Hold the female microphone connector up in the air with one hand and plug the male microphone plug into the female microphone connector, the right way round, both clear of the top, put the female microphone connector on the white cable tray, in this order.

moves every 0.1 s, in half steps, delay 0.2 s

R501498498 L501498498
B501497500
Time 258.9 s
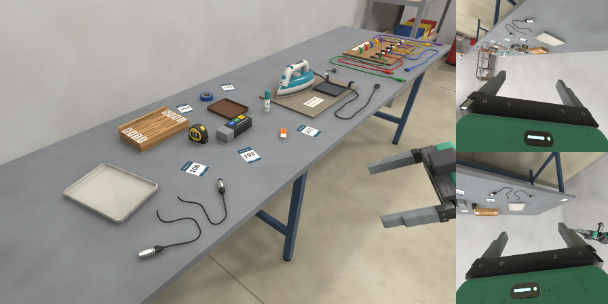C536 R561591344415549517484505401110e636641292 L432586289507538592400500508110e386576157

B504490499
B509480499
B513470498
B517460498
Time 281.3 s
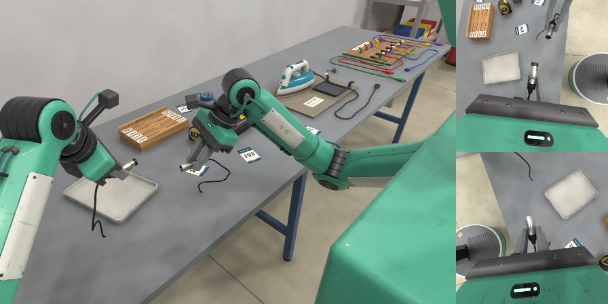C536 R480613397447583484444479580018e576633416 L447599374518583553566530431018e425609274

R579474576505490509500 L551498596510502497500
R576478572505486509500 L551498594510502497500
R570484566507484511500 L555498593508502498500
R553486550508484512500 L560498589
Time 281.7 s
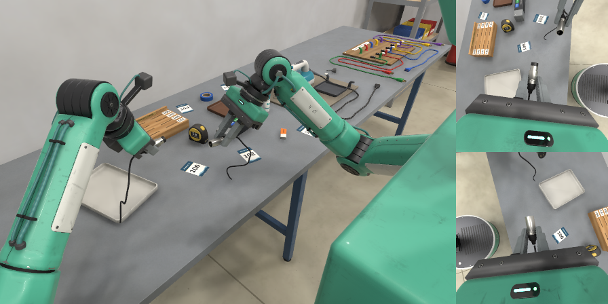C536 R497608413443580482439473574018e596628424 L457599395521579558566532432018e431609291

R502490501507488509500 L567498583504500501500
R456496454 L567498571
R451498449 L542498540
R479498475 L513496511
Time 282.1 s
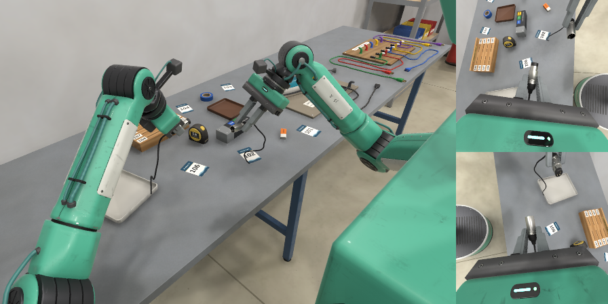C536 R503606419439577479434466567018e600628425 L471599414521577560565534432018e439607307

hold
hold
hold
hold
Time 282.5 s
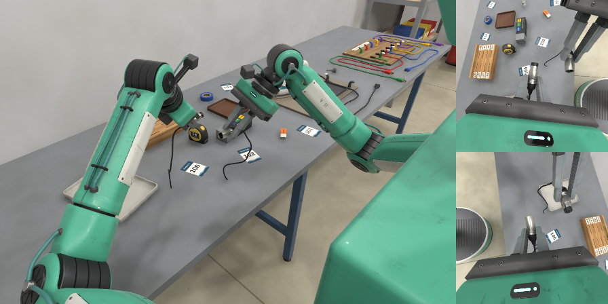C536 R498606415439577480434466567018e598628424 L474599417521577560565534433018e440606309

R499498496 L496500495
R496498495 L496498493
hold
R499498496 L499498496
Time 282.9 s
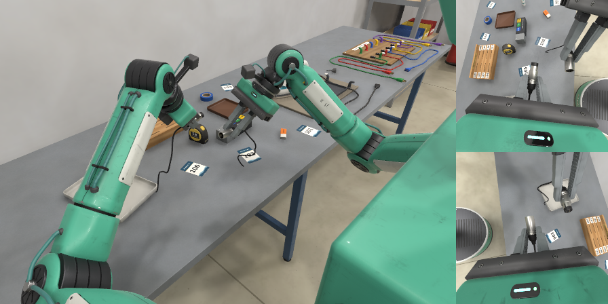C536 R498606415439577480434466567018e597628424 L474599417521577560565534433018e440606309

hold
hold
hold
hold
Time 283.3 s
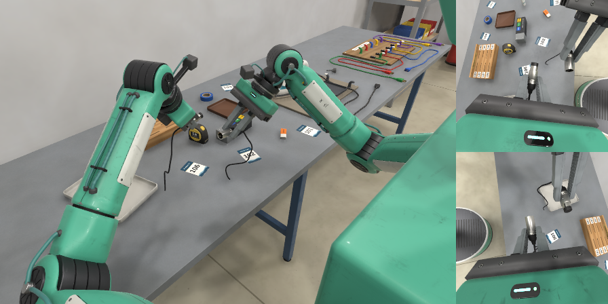C536 R498606415439577480434466567018e597628424 L474599417521577560565534433018e440606309

hold
hold
hold
hold
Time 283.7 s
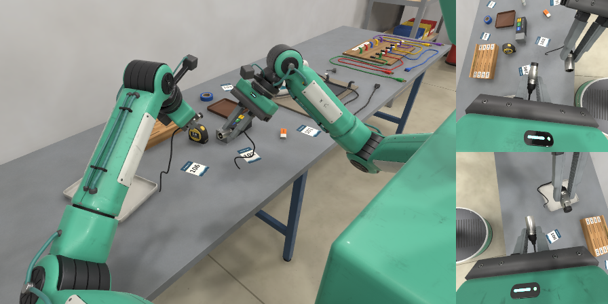C536 R498606415439577480434466567018e597628424 L474599417521577560565534433018e440606309

hold
hold
hold
hold
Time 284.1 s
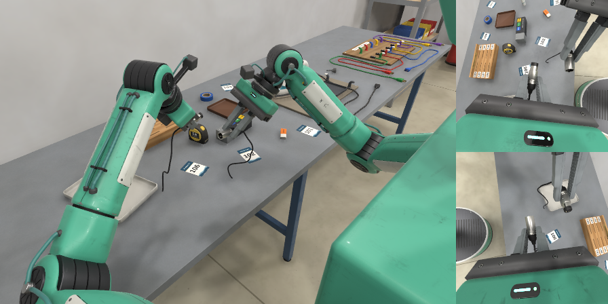C536 R498606415439577480434466567018e597628424 L474599417521577560565534433018e440606309

hold
hold
hold
hold
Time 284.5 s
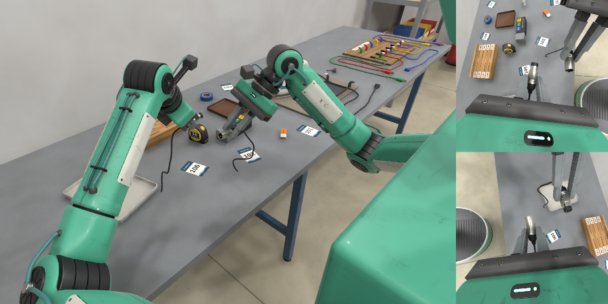C536 R498606415439577480434466567018e597628424 L474599417521577560565534433018e440606309

hold
hold
hold
hold
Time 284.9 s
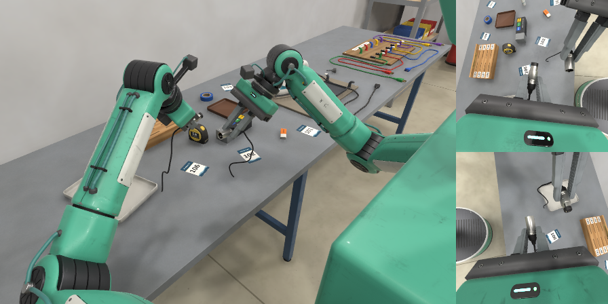C536 R498606415439577480434466567018e597628424 L474599417521577560565534433018e440606309

hold
hold
hold
hold
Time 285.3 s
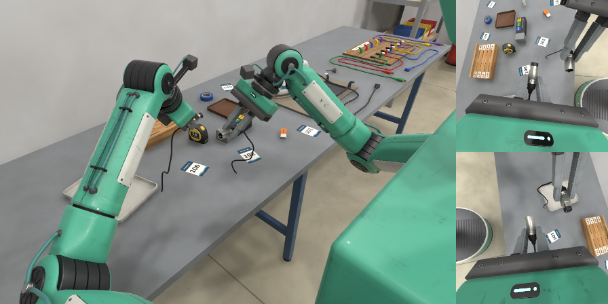C536 R498606415439577480434466567018e597628424 L474599417521577560565534433018e440606309

hold
hold
hold
hold
